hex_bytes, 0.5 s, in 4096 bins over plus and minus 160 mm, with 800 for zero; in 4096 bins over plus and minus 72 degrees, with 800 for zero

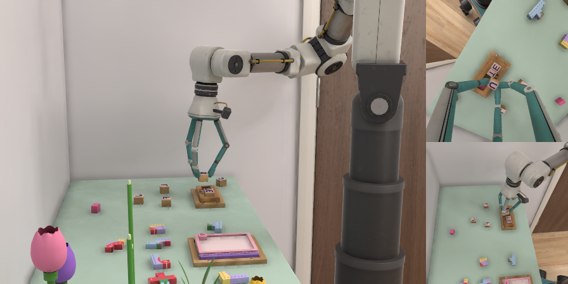R -35 388 1518, -8 100 -2, -97 -8 -21, 15, tips 0 -26 200, 6 5 200, -5 5 200. Base. Camera 466, 0 20 98, 100 0 0

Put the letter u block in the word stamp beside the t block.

7D67D185F8027F582CFF8800800800800800800800800800800800800
